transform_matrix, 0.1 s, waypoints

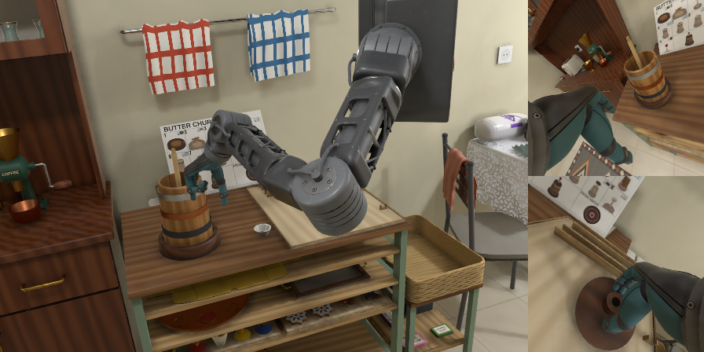R 282 -343 41, 0 0 -100, 60 -80 0, 56, tips 15 12 125, 24 83 125, 6 84 125, -10 40 66. L 462 259 269, -1 -1 -100, -99 17 1, 55, tips 15 1 125, 15 -94 126, 6 -44 74, -10 -40 66. Base. Camera -45 1188 749, 33 -86 -38, -94 -32 -8
right matrix: 0.798 0.603 -0.004 0.282 0.603 -0.798 0.000 -0.343 -0.003 -0.002 -1.000 0.041; gripper: 0.056; thumb: 0.015 0.012 0.125; index: 0.024 0.083 0.125; middle: 0.006 0.084 0.125; ring: -0.010 0.040 0.066
left matrix: -0.168 -0.986 -0.007 0.462 -0.986 0.168 -0.010 0.259 0.011 0.005 -1.000 0.269; gripper: 0.055; thumb: 0.015 0.001 0.125; index: 0.015 -0.094 0.126; middle: 0.006 -0.044 0.074; ring: -0.010 -0.040 0.066
base: 0.000 0.000 0.000

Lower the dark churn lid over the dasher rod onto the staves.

right matrix: 0.798 0.602 -0.001 0.282 0.602 -0.798 0.000 -0.344 -0.001 -0.001 -1.000 0.042; gripper: 0.057; thumb: 0.015 0.013 0.124; index: 0.024 0.082 0.125; middle: 0.006 0.082 0.125
left matrix: -0.168 -0.986 -0.008 0.462 -0.986 0.168 -0.010 0.259 0.011 0.006 -1.000 0.269; gripper: 0.054; thumb: 0.015 0.000 0.124; ring: -0.010 -0.040 0.065
